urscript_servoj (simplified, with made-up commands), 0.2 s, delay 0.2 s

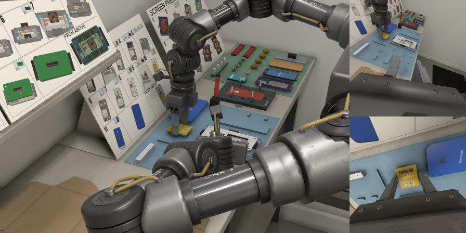R joints 97 23 -118 84 -65 9 -30, 580 -219 23, 0 0 -100, 3 -100 0, 57. L joints 73 43 -97 142 -17 -29 -103, 359 9 144, 20 -88 -44, -98 -22 0, 40. Torso joints 704. Base. Camera 17 1048 823, 36 -79 -49, -90 -43 4
right: servoj([1.6941, 0.3939, -2.0549, 1.4712, -1.1406, 0.1535, -0.5218])
right: rq_move(122)
left: servoj([1.2736, 0.7496, -1.6986, 2.4833, -0.2893, -0.5080, -1.7956])
left: rq_move(163)
set_torso([0.704])
set_base([0.000, 0.000, 0.0000])

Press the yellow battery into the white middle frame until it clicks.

right: servoj([1.6920, 0.3950, -2.0545, 1.4724, -1.1398, 0.1514, -0.5213])
right: rq_move(215)
left: servoj([1.2742, 0.7493, -1.6986, 2.4833, -0.2895, -0.5080, -1.7944])
set_base([0.000, 0.000, -0.0001])
